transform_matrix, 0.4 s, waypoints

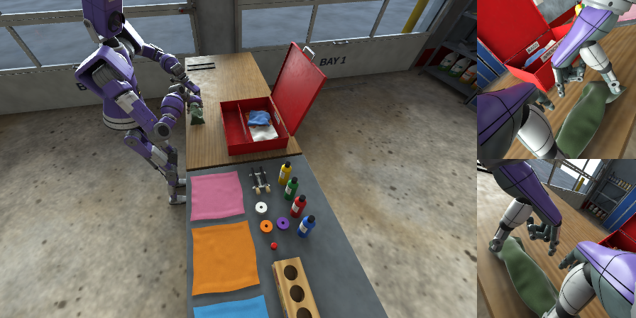R 334 34 929, -6 10 -99, 88 47 0, 64, tips 15 -7 124, 15 101 125, 7 43 74, -10 40 67. L 334 124 930, -6 -10 -99, -87 49 0, 64, tips 15 7 124, 15 -101 125, 7 -44 74, -10 -40 66. Base. Camera 427 -1126 1734, 11 64 -76, 98 -18 -2
right matrix: -0.467 0.883 -0.057 0.334 0.877 0.470 0.102 0.034 0.117 -0.002 -0.993 0.929; gripper: 0.064; thumb: 0.015 -0.007 0.124; index: 0.015 0.101 0.125; middle: 0.007 0.043 0.074; ring: -0.010 0.040 0.067
left matrix: -0.482 -0.874 -0.057 0.334 -0.868 0.486 -0.100 0.124 0.116 0.001 -0.993 0.930; gripper: 0.064; thumb: 0.015 0.007 0.124; index: 0.015 -0.101 0.125; middle: 0.007 -0.044 0.074; ring: -0.010 -0.040 0.066
base: 0.000 0.000 0.000

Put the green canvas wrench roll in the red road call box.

right matrix: -0.467 0.882 -0.056 0.332 0.876 0.470 0.103 0.036 0.117 -0.001 -0.993 0.878; gripper: 0.065; thumb: 0.015 -0.008 0.124; index: 0.015 0.103 0.125; middle: 0.006 0.043 0.073
left matrix: -0.483 -0.874 -0.058 0.333 -0.868 0.487 -0.099 0.123 0.115 0.002 -0.993 0.879; gripper: 0.067; thumb: 0.015 0.009 0.124; index: 0.015 -0.102 0.125
